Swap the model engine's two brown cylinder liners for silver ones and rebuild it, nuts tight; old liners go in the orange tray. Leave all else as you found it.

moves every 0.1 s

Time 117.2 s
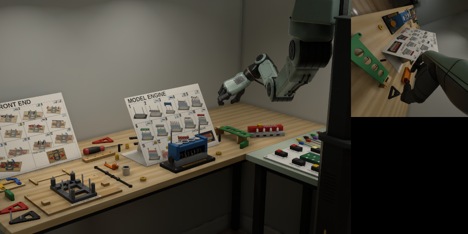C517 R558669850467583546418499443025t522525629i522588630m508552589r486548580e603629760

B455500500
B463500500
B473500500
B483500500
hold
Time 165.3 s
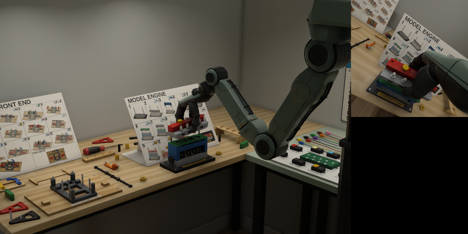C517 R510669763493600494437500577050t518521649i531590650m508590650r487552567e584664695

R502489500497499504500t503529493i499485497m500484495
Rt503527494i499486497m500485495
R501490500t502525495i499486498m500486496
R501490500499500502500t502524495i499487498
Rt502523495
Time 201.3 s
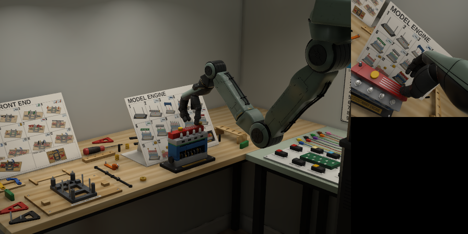C517 R514667782501600500436501577043t524521650i531582649m508583650r487549580e581657706

R505502513t498513499
R510501511t495510498
R514501506t491505499
R516501501t491500499
R516501496t491495501
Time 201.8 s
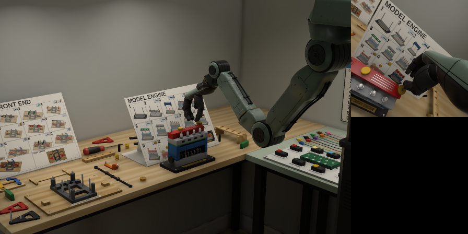C517 R518667786500600500436500577022t522541646i531582649m508583650r487549580e583657708

R513501491t493490502
R507500488t496485503
R501499486t500484503
R494500487t504485503
R489501490t507489502
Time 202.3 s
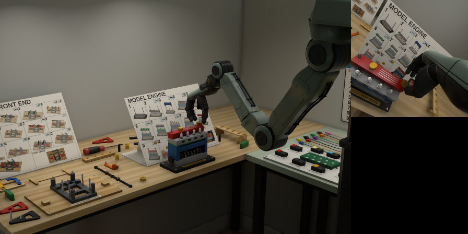C517 R520667781500600501436500577038t511525649i531582649m508583650r487549580e584660705

R486501496t509495501
R485501501t509501500
R487501506t507506500
R491502509t505510500
R497502511t502512499
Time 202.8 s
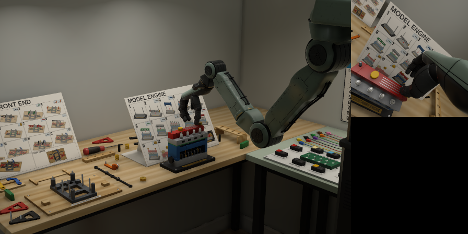C517 R513667782501600500436501577041t524522650i531582649m508583650r487549580e581657706

R503502513t499512499
R509500518t496510499
R514498520t493507499
R520498510t492501499
R522500496t497498500
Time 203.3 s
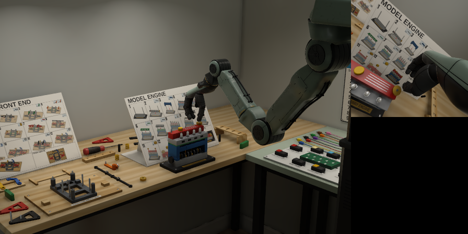C517 R520667789501600500436500577029t520534648i531582649m508583650r487549580e583656710

R517500484t499496500
R510499478t500496501
R501502477
R494503479499497500500
R494502487499481500500
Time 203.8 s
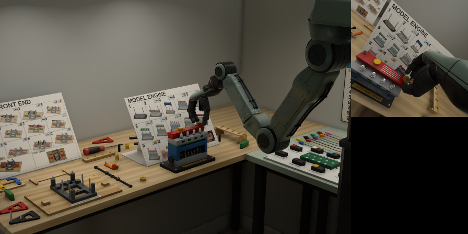C517 R522667778500600500431500573034t520530649i531582649m508583650r487549580e586661703

R498501496500465500500
R501500501500458500500
R501500502499456500500
R500499501499461500500
R500499500499478501500
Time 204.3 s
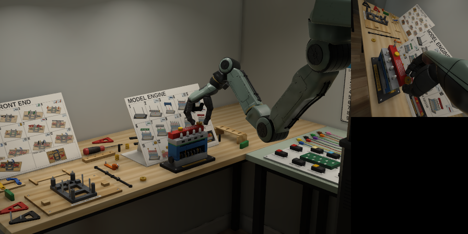C517 R522668778501600501401501513034t520530649i531582649m508583650r487549580e588655714

hold
hold
R500499501500500500500
hold
hold
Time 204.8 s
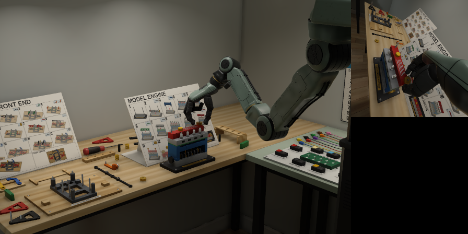C517 R522667778500600500400500507034t520530649i531582649m508583650r487549580e588654716

Rt500504500i500499501m500498500
Rt500507500i500496501m500494500
Rt500510500i500492500m500491500
Rt500505500m500490500
Rt500500499i500494500m500495500
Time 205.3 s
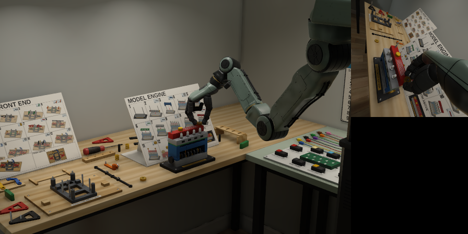C517 R522667778500600500400500507019t520536649i531575650m508574650r487549580e588654716

Rt500503499i500499500m500499500
Rt501513497i499496499m500496498r500500498
Rt502520494i499493497m499492496r500500496
R500500499500506500500t501520494
R499500499500522500500t501520494i499493497m499491496r500500496
R499500499500537500500i498492497r500500497
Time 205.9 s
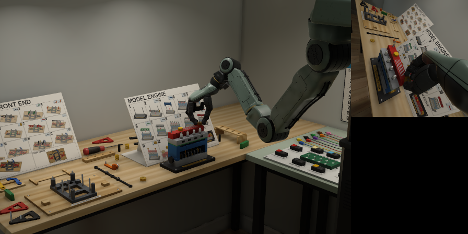C517 R523668778500600500402500522015t519539648i531572649m507573649r487549575e588656713

R499500499500543500500t503522493i498491497m500491496r500500497
R499500500501544500500t504524492i498490497m500489496r500501497
R499500500501544500500r500501497
R499500500501544500500m500489495r500501497
R499500500500544499500r500501497
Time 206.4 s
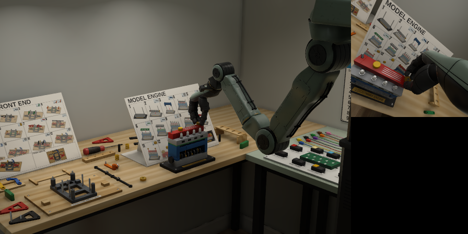C517 R522668778500600500450500587014t519540648i531573649m508573650r487550570e585662701

R499500500500544499500
R499500500501544499500
R499500500501532499500r500501499
R500499500501514499500
hold
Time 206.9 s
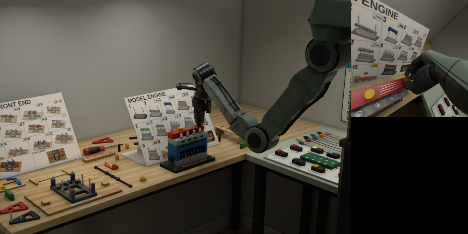C517 R522667778500600500510500600014t519540648i531573650m508573649r487551568e575659699

R500500501t502519494i498491497m500491496
Rt502515495i498493497m500493497
Rt501507498i499497499m500497499
Rt500501500i501500500m500499500
Rt501500500i500501500m500501500
Rt500500499i500501500
R500500500m500501500
Rt500499500i500502500m500502500
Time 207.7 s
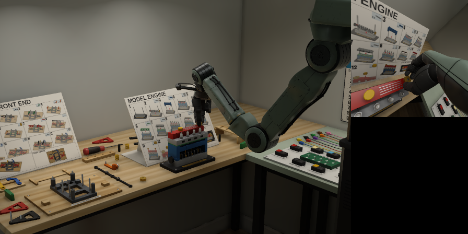C517 R522667778500600500510500599019t519537648i531575650m508575650r487551568e575659699

Rt500495500i500506500m500506500r500499501
Rt500494500i500507500m500507499r500498506
Ri500504500m500504500r500497508
Rt500498500r500498508
R500500500500489500500r500499506
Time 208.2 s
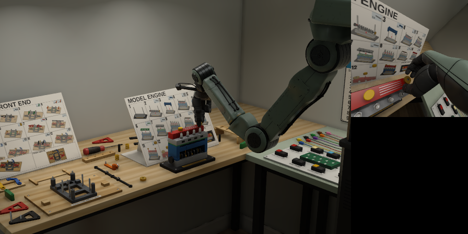C517 R522667778501600500508500600031t519531648i531581650m508581650r487548576e575659699

R500500500499471500500r500500504
R501500500499460500500
R501500500500458501500
R501500500500457501500
R500500500500457501500
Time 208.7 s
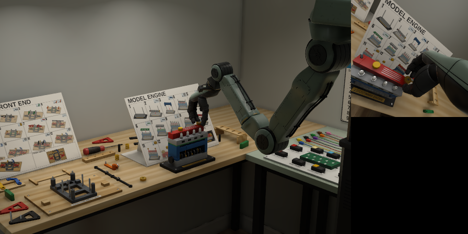C517 R522667778501600500437500578031t519531648i531581650m508581650r487548579e585662701

R500500500499457501500
R501500500499457501500
R501500501499456501500
R500500500499456501500
R500499500499456501500
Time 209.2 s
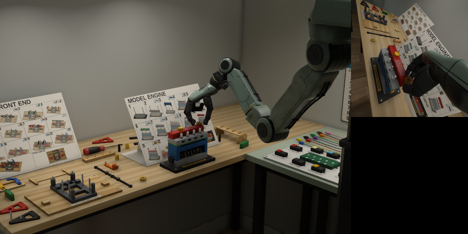C517 R522668778501600501400501506031t519531648i531581650m508581650r487548579e588655714

R500499500499467501500
R500499500499483500500
R501500500
R500500500500499500500
R500500500
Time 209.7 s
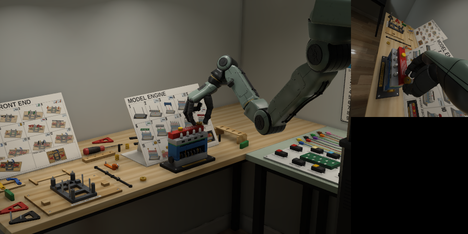C517 R522668778500600500402500483031t519531648i531581650m508581650r487548579e586650721

hold
Ri499501500
Rt500503500i499497500m500496500
Rt500507500i500493500m500493500
Rt500510500i500490500
Rt500503500i500496500m500495500
Rt500497500i500496500m500495500
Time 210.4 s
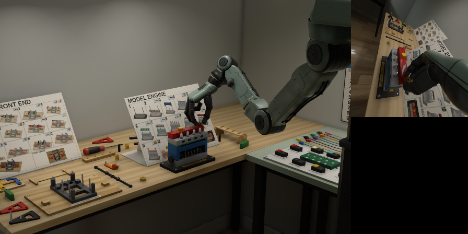C517 R522667778500600500402500483019t519536649i531574650m508575650r487548579e586650721

Rt501506498i499498499m500497498
Rt502517495i499494498m500494497r500500497
Rt502520495i499494498m500494497r500500496
R500500500500514500500m500493497
R500500500500533500500t501519495i499493498m499492497r500500497
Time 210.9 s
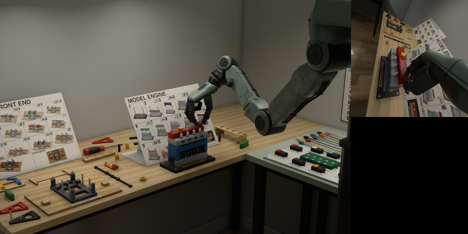C517 R522668778500600500401500486016t520538648i531572649m508574650r487548576e587651719

R499500499500542500500t501519494i498492497m499491496r500500497
R499500499501544500500t502521493i498491497m499489495r500500497
R499501500501544500500t503523492i498490497m500488495r500501497
R499500500501544500500r500501497
R500500500501544500500r500501497
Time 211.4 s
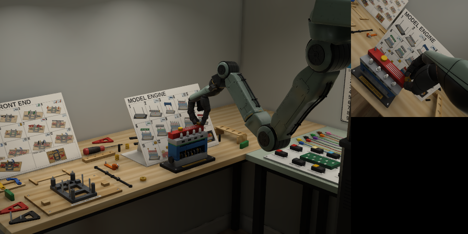C517 R522667778500600500426501567015t519539648i530572650m508574650r487549571e587661704

R500501500501544500500
R500500500500544499500r500501498
R500500500500543499500
R500501500500543499500
R500500500501543499500r500502499
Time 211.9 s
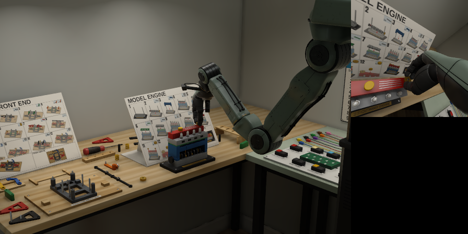C517 R522668778499600499492501600015t519539648i531572650m509574650r487550568e577660699

R500500500501529499500
hold
hold
R501500500500500499500t504519494i499492497m499489495
Rt501508498i499497499m499495498
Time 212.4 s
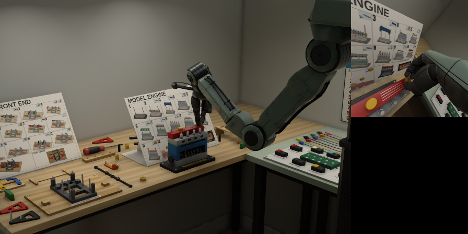C517 R522667778500600500526500597015t518539648i531572650m509575650r487552567e572657699

Rt499500500i499500500m500501500
Rt500499500i500501500
Ri500501500
Rt500500499m500501500
Rt500498500i500502500m500502500
Rt500495500i500507500m500505500r500499502
